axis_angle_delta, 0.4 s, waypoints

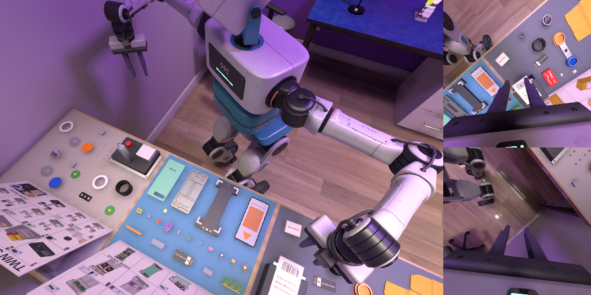R 348 -364 148, 0 0 -100, 93 -38 0, 41. L 238 563 182, -1 -1 -100, -3 100 -1, 40. Base. Camera 474 463 826, -28 -41 -87, -84 55 2

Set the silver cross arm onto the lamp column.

right position: 0.0 0.0 0.0; rotation: -0.40 0.92 0.02 0.4
left position: -2.6 8.9 -4.0; rotation: 0.04 -0.02 1.00 13.0
base: 0.0 0.0 0.0
